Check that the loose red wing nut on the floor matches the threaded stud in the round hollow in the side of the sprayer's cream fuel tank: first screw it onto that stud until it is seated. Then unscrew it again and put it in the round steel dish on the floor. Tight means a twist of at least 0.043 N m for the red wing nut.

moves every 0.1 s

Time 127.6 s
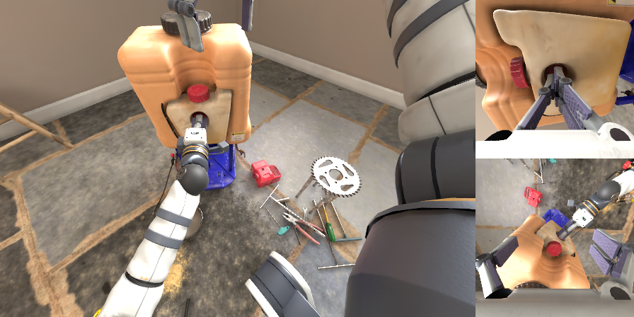C553 R487526341500600500430500428120e547499332 L464583351489512599481597486000e451582229

L502501500496506557500
L502502500495506558500
L501502500494506558500e476478512
L501502500493506558500
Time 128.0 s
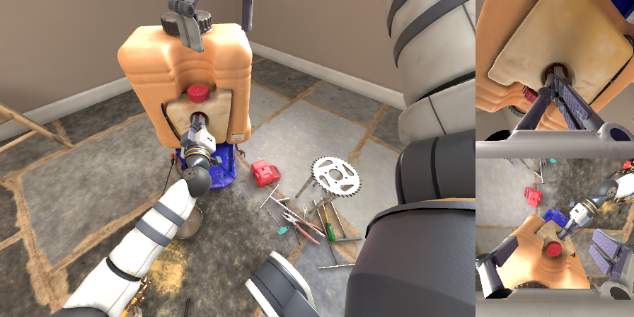C553 R487526341500600500430500428120e547499332 L465584351488509599415551485000e441575233

L501503500493506556500
L500503500493506557500e485475513
L499503500493506557500
L500502500494506557500
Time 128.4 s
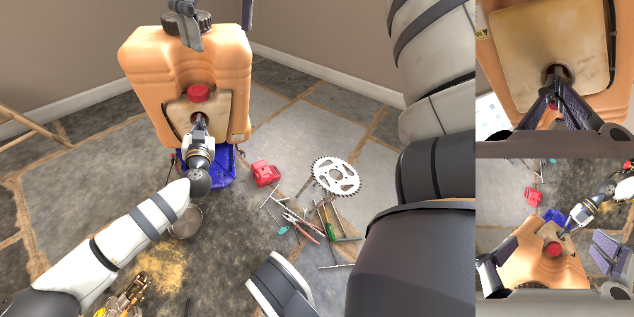C553 R487526341500600500430500428120e547499332 L465585350489509599404472492000e435565238

L499502501494506557500
L498502501493506557500e496472514
L498502501493506557500
L499501500493506556500
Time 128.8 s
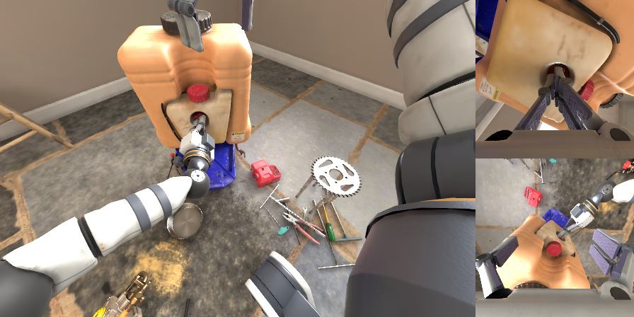C553 R487526341500600500430500428120e547498332 L464586351490509599455411504000e433553244

L498500500494505557500e504471513
L498500501494505553500
L498501503496503535500
L498500504498501511500
